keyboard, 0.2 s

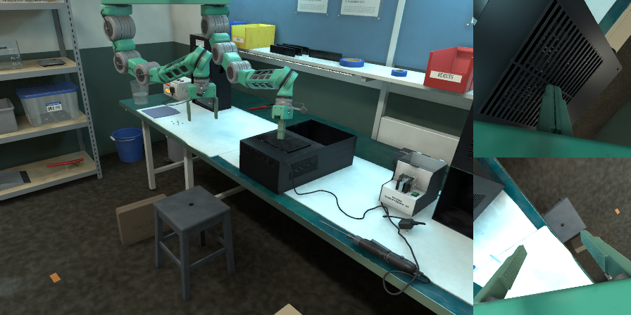R -139 487 1392, 0 100 0, -96 0 -26, 104. L 180 537 1254, -6 95 -29, -47 -28 -83, 0. Base. Camera 1454, 0 44 90, 100 -1 0

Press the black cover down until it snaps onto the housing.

L> f6
